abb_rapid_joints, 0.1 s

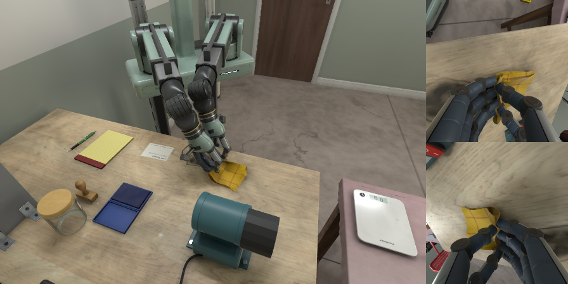R joints 6 86 83 21 -72 138, 618 -148 909, 28 31 -91, -79 -47 -40, 0, tips 0 -7 146, 12 8 146, -12 6 148. L joints -35 86 116 -20 -72 -109, 586 -105 910, 40 12 -91, 77 50 40, 0, tips 0 5 145, 12 -8 146, -12 -6 148. Torso joints 659. Camera 1083 -356 1482, -68 30 -67, 41 91 -2
T_ROB_R: MoveAbsJ [5.9,85.8,83.4,20.6,-71.7,137.8], vmax, fine, tool0;
T_ROB_R: g_MoveTo 0.0;
T_ROB_R: Set_thumb [0.0,-7.4,146.0];
T_ROB_R: Set_index [11.5,7.8,146.0];
T_ROB_R: Set_middle [-11.5,6.2,147.7];
T_ROB_L: MoveAbsJ [-34.8,86.1,115.9,-20.3,-71.6,-109.3], vmax, fine, tool0;
T_ROB_L: g_MoveTo 0.0;
T_ROB_L: Set_thumb [0.0,5.5,145.5];
T_ROB_L: Set_index [11.5,-8.1,146.2];
T_ROB_L: Set_middle [-11.5,-6.0,147.7];
Set_torso [659.3];

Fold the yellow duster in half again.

T_ROB_R: g_MoveTo 0.1;
T_ROB_R: Set_thumb [0.0,-11.4,144.0];
T_ROB_R: Set_index [11.5,13.3,145.6];
T_ROB_R: Set_middle [-11.5,10.7,145.7];
T_ROB_L: Set_thumb [0.0,11.0,144.5];
T_ROB_L: Set_index [11.5,-13.1,145.7];
T_ROB_L: Set_middle [-11.5,-10.0,146.2];
